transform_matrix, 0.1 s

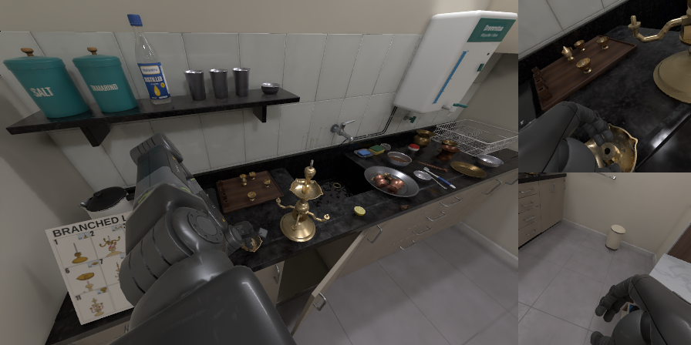R 96 -733 221, 9 32 -94, 96 -27 0, 19, tips 15 30 124, 23 64 125, 7 64 125, -10 40 66, -22 39 59. L 211 406 22, 24 -13 -96, -47 -88 0, 29, tips 15 -24 124, 24 -69 125, 7 -69 125, -10 -40 66, -21 -39 60. Base. Head 57 38. Camera 34 71 665, 43 66 -61, 84 -54 0
right matrix: 0.257 0.962 0.093 0.096 0.907 -0.274 0.319 -0.733 0.332 0.002 -0.943 0.221; gripper: 0.019; thumb: 0.015 0.030 0.124; index: 0.023 0.064 0.125; middle: 0.007 0.064 0.125; ring: -0.010 0.040 0.066; little: -0.022 0.039 0.059
left matrix: 0.849 -0.470 0.242 0.211 -0.451 -0.883 -0.130 0.406 0.275 0.002 -0.961 0.022; gripper: 0.029; thumb: 0.015 -0.024 0.124; index: 0.024 -0.069 0.125; middle: 0.007 -0.069 0.125; ring: -0.010 -0.040 0.066; little: -0.021 -0.039 0.060
base: 0.000 0.000 0.000
head: 0.998 0.663

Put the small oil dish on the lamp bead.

right matrix: 0.258 0.962 0.093 0.096 0.908 -0.274 0.318 -0.733 0.331 0.002 -0.943 0.221; index: 0.023 0.063 0.125; middle: 0.006 0.064 0.125; ring: -0.010 0.040 0.065
left matrix: 0.850 -0.469 0.240 0.210 -0.450 -0.883 -0.132 0.406 0.274 0.004 -0.962 0.022; gripper: 0.023; thumb: 0.015 -0.028 0.124; index: 0.024 -0.065 0.125; middle: 0.007 -0.064 0.125; ring: -0.010 -0.040 0.067; little: -0.021 -0.039 0.059
